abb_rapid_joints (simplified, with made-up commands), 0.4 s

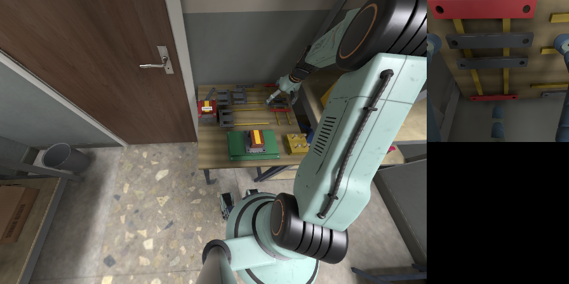R joints 24 34 93 13 35 -85, 527 -219 903, 20 -1 -98, 60 79 12, 139, tips 0 -78 147, 67 39 147, -67 39 146. Torso joints 265. Base. Camera 34 202 1492, 42 -6 -91, -13 -99 0
MoveAbsJ [23.7,33.8,93.0,13.1,35.2,-85.1], v10, fine, tool0;
g_MoveTo 138.9;
Set_thumb [0.0,-77.5,146.8];
Set_index [67.0,38.8,146.8];
Set_middle [-67.1,38.6,146.4];
Set_torso [265.3];
Set_base [0.0,0.0,0.0];

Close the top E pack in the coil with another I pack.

MoveAbsJ [24.1,34.8,91.6,12.9,34.1,-86.4], v40, fine, tool0;
g_MoveTo 139.0;
Set_thumb [0.0,-78.3,147.0];
Set_index [66.8,38.5,146.7];
Set_middle [-67.7,38.9,147.2];
Set_base [0.0,-0.2,0.0];
